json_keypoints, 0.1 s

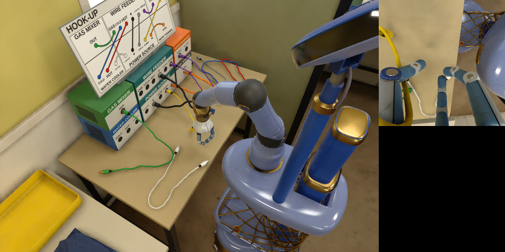R 339 53 896, -8 4 -100, -87 49 9, 29, tips 0 -43 147, 10 6 146, -10 6 147. Base. Camera -35 719 1911, 36 -53 -76, -85 -52 -4
{"arm": {"points": [348.5, 48.4, 1015.9, 360.6, 41.4, 894.2, 318.3, 65.3, 898.4], "thumb": [0.0, -43.1, 146.7], "index": [10.2, 5.9, 146.3], "middle": [-10.4, 6.4, 147.1]}, "base": [0.0, 0.0, 0.000]}

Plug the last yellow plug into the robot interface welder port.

{"arm": {"points": [353.2, 39.0, 987.6, 365.2, 32.2, 865.9, 322.6, 56.4, 870.3], "thumb": [0.0, -42.6, 147.1], "index": [10.5, 6.0, 146.4], "middle": [-10.4, 6.7, 147.0]}, "base": [-0.1, 0.0, 0.000]}
